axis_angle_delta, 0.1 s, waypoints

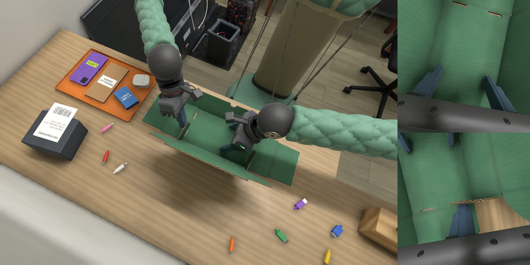R 753 -176 52, 19 37 -91, 96 12 25, 0. L 701 -34 18, 6 -41 -91, -99 -13 0, 76. Base. Camera 1015 1 677, -38 -17 -91, -52 85 6

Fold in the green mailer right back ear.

right position: 0.5 3.7 -1.0; rotation: -0.79 -0.57 -0.24 12.2; gripper: 0.0
left position: 0.0 -0.1 -1.0; rotation: 0.61 -0.73 0.32 1.0; gripper: 7.6
base: 0.0 0.0 0.0
